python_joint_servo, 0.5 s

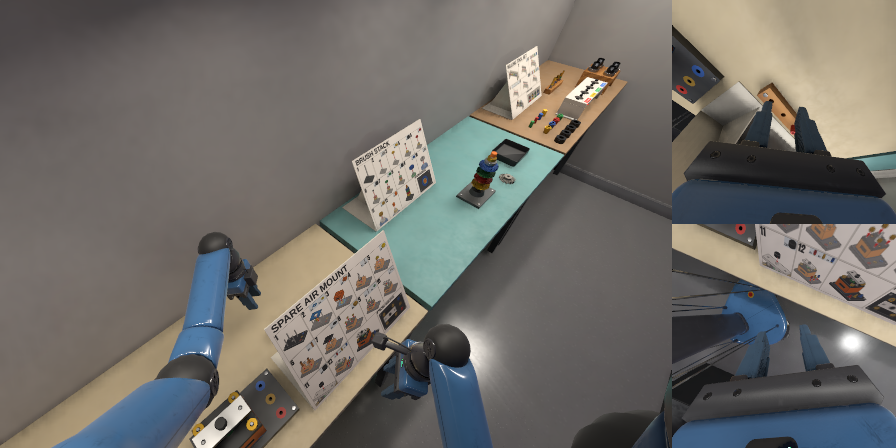R joints 1 -22 131 18 -106 113, 301 -149 1014, 5 30 -95, 95 -31 -4, 44. L joints 1 28 63 13 -97 -96, 574 181 952, -11 -23 -97, 99 -11 -9, 34. Torso joints 841. Base. Camera 106 -3 1765, 67 -8 -74, -11 -99 0
right.servo_j([0.018, -0.384, 2.294, 0.322, -1.847, 1.974])
right.gripper.move(0.044)
left.servo_j([0.024, 0.489, 1.092, 0.225, -1.699, -1.681])
left.gripper.move(0.034)
torso.move(0.841)
base.move(0.000, 0.000, 0.000)

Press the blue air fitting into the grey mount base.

right.servo_j([0.003, -0.389, 2.301, 0.319, -1.844, 1.987])
left.servo_j([0.029, 0.483, 1.103, 0.226, -1.705, -1.686])
base.move(0.054, -0.083, -0.157)
